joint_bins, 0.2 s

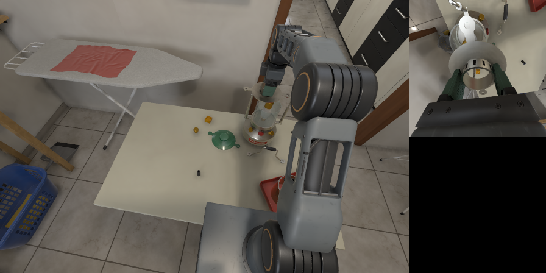R joints -2 37 73 0 71 97, 605 21 320, -1 0 -100, -100 8 1, 57. Torso joints 576. Base. Camera 11 177 812, 56 8 -83, 15 -99 0

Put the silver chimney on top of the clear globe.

136 137 116 128 131 120 128 128 128 128 128
